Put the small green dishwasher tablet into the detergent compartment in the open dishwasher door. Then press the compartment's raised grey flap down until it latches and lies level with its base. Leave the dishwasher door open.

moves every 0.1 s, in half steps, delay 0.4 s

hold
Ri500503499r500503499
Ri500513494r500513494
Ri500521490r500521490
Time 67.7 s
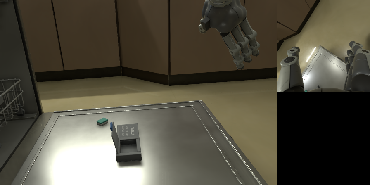C522 R564536438531573561554539426152t500408676i530590678m500590678r470590678e608415372

Ri500528482r500528482
Ri500521485r500521485
Ri500512490r500512490
hold
R500500500i500508494r500508494
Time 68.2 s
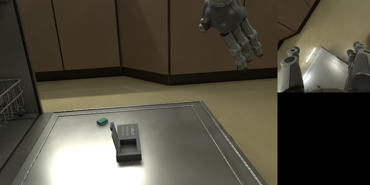C522 R564536438531573561554539426152t500408676i530601674m500590678r470601674e608415372

Rt500501500i500507494m500499500r500507494
R498500500501502504500t500509500m500491500
R494502499502508508500t500512500m500488500
R485504499505516517500t500511500m500489500
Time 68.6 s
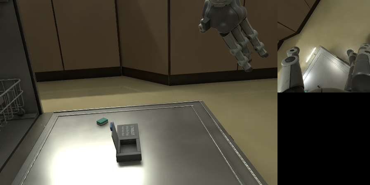C522 R564536438531573561554539426152t500407676i530618663m500590678r470618663e608415372

R477506498507524527500t500509499m500490499
R467508498509536537500t500508499m500489499
R458514496511546547500t500507500m500489500
R448518494512552553500t500507500m500488500
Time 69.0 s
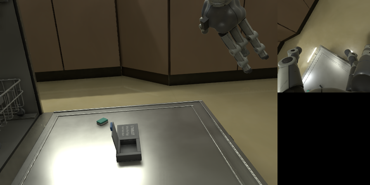C522 R563536438530574560549542424140t500416677i530624657m500580679r470624657e608415373

R440518495513554555500t500507500m500488500
R434520496511556555500t500507500m500488500
R434522496507558556500t500508500m500488500
R432522495507558556500t500508500m500488500
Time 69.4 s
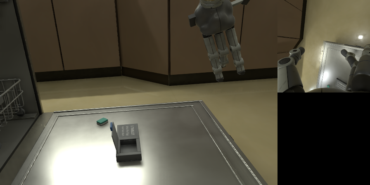C522 R555539437525577558509558419119t500425676i530624657m500568678r470624657e606417373

R432522495504558554500t500509500m500488500
R432524495502560553500t500509500m500488500
R432522497502560553500t500510500m500495500
R432524497500560551500t500510500m500495500
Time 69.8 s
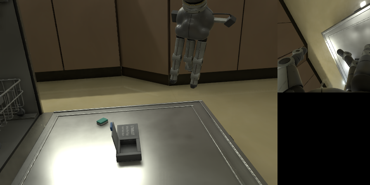C522 R540544436516582555450555433097t500433676i530624657m500554678r470624657e600421375

R434524496498562551500t500510500m500496500e476530513
R434526496495562550500t500510500
R434526496495562550500t500511500
R433528499493562548500t500501500m500498500
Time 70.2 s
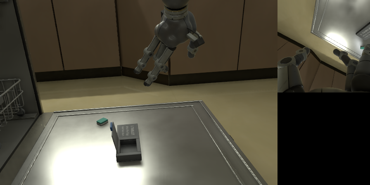C522 R524549435508585552409527469077t500443676i530624657m500542678r470624657e594428376

R433528499491562547500t500507499i500498501m500487498r500498501
R435530498491564547500t500504500i500500499m500499500r500500499
R436530498489566547500t500509499i500499501m500491498r500499501
R435530500486564545500t500503500i500502498m500506501r500502498
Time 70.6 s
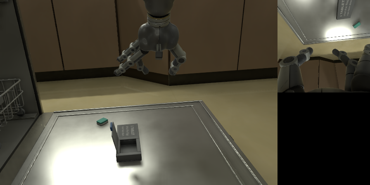C522 R509555434499588547402490517062t500454676i530624657m500539678r470624657e587435378

R435532502484564544500
R437536502484566542500
R439538502482566542500
R443538503480566543500
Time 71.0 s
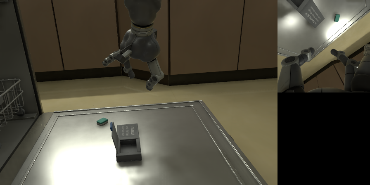C522 R495561434491590542431464563050t500459676i530624657m500532677r470624657e581445378

R450536506479566541500m500501500e486550513
R456536506479562537500
R463534507476560535500
R469530506477554531500
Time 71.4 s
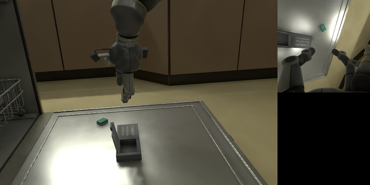C522 R480570434482591537484460591055t500459676i530624657m500538678r470624657e574457379

R477528507481546526500
R485524507484538521500
R489520506487530517500
R493514505492520512500
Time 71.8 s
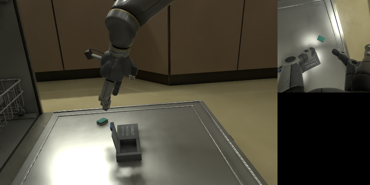C522 R472576435475591532533477592056t500459676i530624657m500538678r470624657e571468381

R497510505495512507500
R498504502496506503500
hold
R500500500
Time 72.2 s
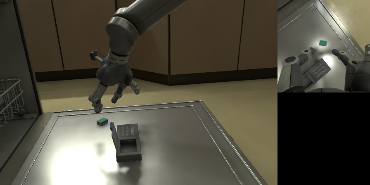C522 R467582436469591528563497578056t500459676i530624657m500538678r470624657e570475383

hold
Rt500501500m500499500
R496510503t500502500m500497500
R491524508t500505499i500498502m500492498r500498502
R486540511500502500500t500502500i500500501m500498500r500500501
R481546516t500506499i500498502m500493499r500498502
